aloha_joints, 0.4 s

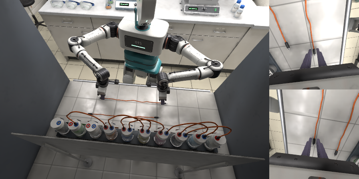R joints 98 27 -99 93 90 -92 -39, 487 -148 33, 4 -17 -98, 97 25 0, 21. L joints 99 55 -100 119 91 -96 -13, 382 270 33, -4 17 -98, -97 -24 0, 21. Torso joints 355. Base. Camera 903 232 907, -52 -18 -83, -33 94 1
[1.735, 0.961, -1.738, 2.082, 1.596, -1.672, -0.220, 0.17, 1.708, 0.477, -1.727, 1.625, 1.579, -1.609, -0.687, 0.17, 0.355, 0.000, 0.000, 0.000]

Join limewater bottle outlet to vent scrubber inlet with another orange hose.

[1.698, 0.986, -1.760, 2.090, 1.547, -1.639, -0.234, 0.17, 1.690, 0.493, -1.764, 1.627, 1.558, -1.565, -0.694, 0.17, 0.354, 0.000, 0.000, 0.000]
